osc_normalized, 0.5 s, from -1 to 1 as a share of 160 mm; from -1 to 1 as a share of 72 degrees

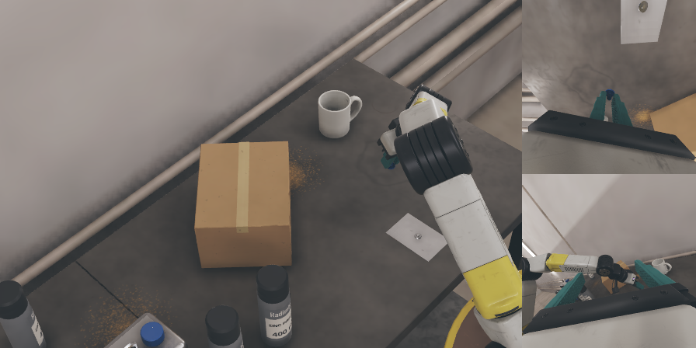R 382 -260 392, 80 60 -7, 55 -77 -32, 110. L 618 -135 103, 38 -11 -92, 29 96 0, 15. Camera -197 986 1522, 51 -46 -73, -71 -71 -5

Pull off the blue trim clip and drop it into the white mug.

[0.000, 0.000, 0.000, 0.000, 0.000, 0.000, -1.00, 0.666, -0.215, 0.140, -0.016, -0.041, -0.002, 1.00]
